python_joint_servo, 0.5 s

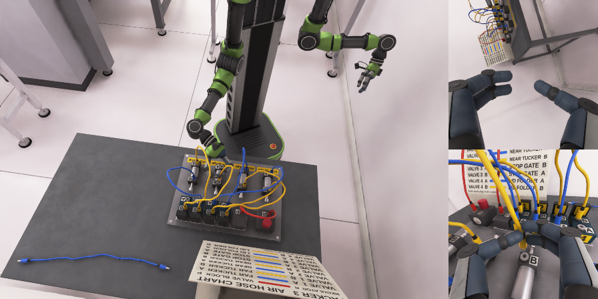R joints 51 -3 79 82 -76 -5, 521 -461 118, 95 -22 -24, -22 -97 3, 0, tips 0 -9 126, 12 5 132, -12 10 130. L joints 54 -11 112 31 -102 -114, 374 329 182, 50 -78 -38, 0 44 -90, 31, tips 0 24 129, 12 -24 130, -12 -24 130. Torso joints 751. Base. Camera 917 -629 1073, -46 21 -86, 38 92 2
right.servo_j([0.884, -0.060, 1.375, 1.423, -1.328, -0.083])
right.gripper.move(0.000)
right.move_thumb(0.000, -0.009, 0.126)
right.move_index(0.012, 0.005, 0.132)
right.move_middle(-0.012, 0.010, 0.130)
left.servo_j([0.945, -0.185, 1.961, 0.533, -1.781, -1.984])
left.gripper.move(0.031)
left.move_thumb(0.000, 0.024, 0.129)
left.move_index(0.012, -0.024, 0.130)
left.move_middle(-0.012, -0.024, 0.130)
torso.move(0.751)
base.move(0.000, 0.000, 0.000)

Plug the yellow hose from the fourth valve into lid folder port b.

right.servo_j([0.888, -0.053, 1.341, 1.393, -1.331, -0.137])
right.move_thumb(0.000, 0.002, 0.119)
right.move_index(0.012, -0.008, 0.123)
right.move_middle(-0.012, -0.001, 0.123)
left.move_thumb(0.000, 0.024, 0.130)
